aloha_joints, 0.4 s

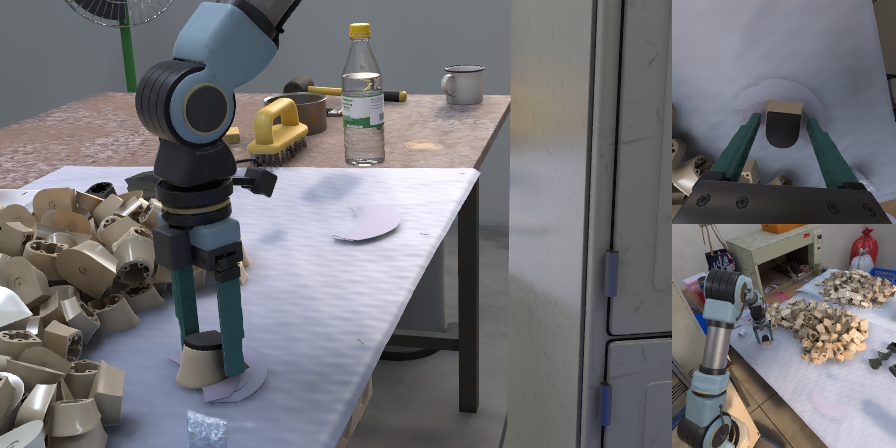R joints -4 37 22 101 -18 46 -5, 668 48 24, 0 -1 -100, -63 78 0, 62. Torso joints 580. Camera 571 878 423, -3 -95 -32, -100 5 -5
[-0.062, 0.640, 0.380, 1.763, -0.317, 0.805, -0.084, 0.77, 0.580]

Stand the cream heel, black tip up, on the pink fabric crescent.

[-0.060, 0.635, 0.382, 1.760, -0.314, 0.813, -0.087, 1.00, 0.580]
